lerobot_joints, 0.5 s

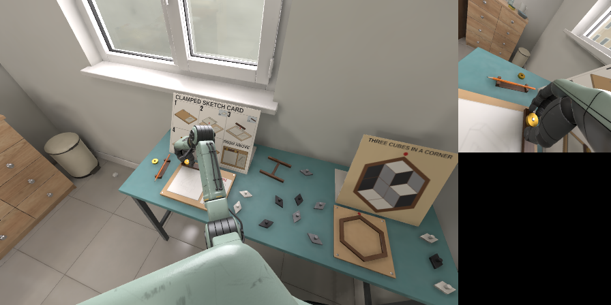R joints -82 34 81 19 -83 -31, 93 681 801, 1 0 -100, -43 90 0, 35, tips 19 29 149, 31 83 150, 8 83 150, -14 48 80. Torso joints 521. Base. Head 68 48. Camera 59 73 1500, 25 62 -74, 93 -37 0
{"j1.pos": -82.1, "j2.pos": 33.9, "j3.pos": 81.3, "j4.pos": 19.0, "j5.pos": -83.3, "j6.pos": -30.6, "grip.pos": 30, "thumb_x.pos": 19.3, "thumb_y.pos": 29.4, "thumb_z.pos": 149.0, "index_x.pos": 30.8, "index_y.pos": 83.2, "index_z.pos": 150.4, "middle_x.pos": 8.0, "middle_y.pos": 82.9, "middle_z.pos": 149.7, "ring_x.pos": -13.6, "ring_y.pos": 48.2, "ring_z.pos": 79.7, "t1.pos": 521.3, "forward.pos": 0.0, "left.pos": 0.0, "turn_left.pos": 0.0, "pan.pos": 68.0, "tilt.pos": 48.0}

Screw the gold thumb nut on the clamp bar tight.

{"j1.pos": -78.5, "j2.pos": 46.8, "j3.pos": 57.1, "j4.pos": 36.0, "j5.pos": -93.8, "j6.pos": -72.2, "grip.pos": 20, "thumb_x.pos": 19.4, "thumb_y.pos": 35.2, "thumb_z.pos": 148.4, "index_x.pos": 30.8, "index_y.pos": 76.3, "index_z.pos": 149.8, "middle_x.pos": 8.0, "middle_y.pos": 77.9, "middle_z.pos": 149.7, "ring_x.pos": -13.6, "ring_y.pos": 48.2, "ring_z.pos": 79.8, "t1.pos": 521.3, "forward.pos": 0.0, "left.pos": 0.0, "turn_left.pos": 0.0, "pan.pos": 68.0, "tilt.pos": 48.0}
